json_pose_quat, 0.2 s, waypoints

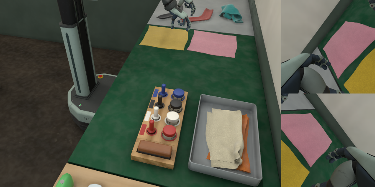R 600 -129 121, 1 0 -100, 100 1 1, 64, tips 13 1 104, 20 78 105, 5 78 105, -8 34 55. L 598 66 121, 2 0 -100, -100 -2 -2, 64, tips 13 -1 104, 20 -77 105, 5 -79 106, -9 -34 56. Base. Camera 743 -1292 681, -22 72 -66, 96 29 -1
{"right": {"position": [0.600, -0.129, 0.121], "rotation": [0.007, 0.704, 0.710, 0.003], "gripper": 0.064, "thumb": [0.013, 0.001, 0.104], "index": [0.020, 0.078, 0.105], "middle": [0.005, 0.078, 0.105], "ring": [-0.008, 0.034, 0.055]}, "left": {"position": [0.598, 0.066, 0.121], "rotation": [0.007, -0.715, 0.699, -0.005], "gripper": 0.064, "thumb": [0.013, -0.001, 0.104], "index": [0.020, -0.077, 0.105], "middle": [0.005, -0.079, 0.106], "ring": [-0.009, -0.034, 0.056]}, "base": [0.000, 0.000, 0.000]}

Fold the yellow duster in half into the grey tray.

{"right": {"position": [0.574, -0.126, 0.104], "rotation": [0.003, 0.703, 0.711, -0.002], "gripper": 0.060, "thumb": [0.013, 0.003, 0.104], "index": [0.020, 0.076, 0.105], "middle": [0.005, 0.076, 0.105], "ring": [-0.008, 0.033, 0.056]}, "left": {"position": [0.571, 0.067, 0.104], "rotation": [0.003, -0.715, 0.699, 0.000], "gripper": 0.057, "thumb": [0.013, -0.003, 0.104], "index": [0.020, -0.074, 0.105], "middle": [0.005, -0.075, 0.105]}}
